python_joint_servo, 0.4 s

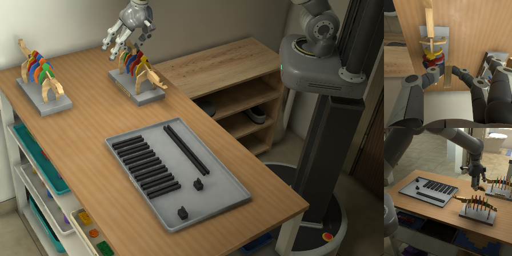R joints -9 36 -2 86 -19 59 -48, 708 61 216, 13 -5 -99, 75 65 7, 11, tips 0 -19 175, 30 95 176, 0 15 178, -30 95 176. Torso joints 789. Camera 418 1649 1127, 2 -79 -62, -99 -10 9
arm.servo_j([-0.149, 0.633, -0.037, 1.495, -0.338, 1.036, -0.831])
arm.gripper.move(0.011)
arm.move_thumb(0.000, -0.019, 0.175)
arm.move_index(0.030, 0.095, 0.176)
arm.move_middle(0.000, 0.015, 0.178)
arm.move_ring(-0.030, 0.095, 0.176)
torso.move(0.789)

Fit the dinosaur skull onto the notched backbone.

arm.servo_j([0.014, 0.737, -0.033, 1.326, -0.337, 1.094, -1.028])
arm.gripper.move(0.000)
arm.move_thumb(0.000, -0.007, 0.170)
arm.move_middle(0.000, -0.006, 0.168)
